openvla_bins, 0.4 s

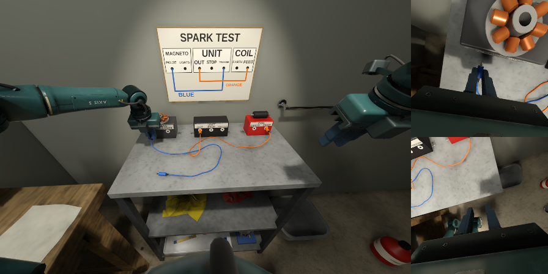R 302 9 325, 0 55 84, 100 0 0, 27. L -240 -3 617, -2 62 78, 100 -4 6, 11. Camera 417, 0 -80 -60

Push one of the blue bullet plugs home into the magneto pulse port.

128 128 128 128 128 128 63 127 127 130 128 128 128 1
